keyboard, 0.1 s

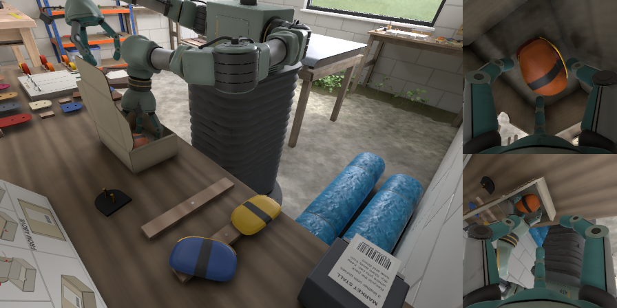R -368 211 723, 25 93 -28, 19 23 95, 73, tips 0 -44 147, 39 22 147, -39 23 147. L -257 408 618, -14 98 -14, -69 -20 -70, 94, tips 0 55 147, 48 -28 147, -48 -27 147. Base. Camera 1242, 4 59 81, 100 -6 0

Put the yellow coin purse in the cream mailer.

L> d2 r21
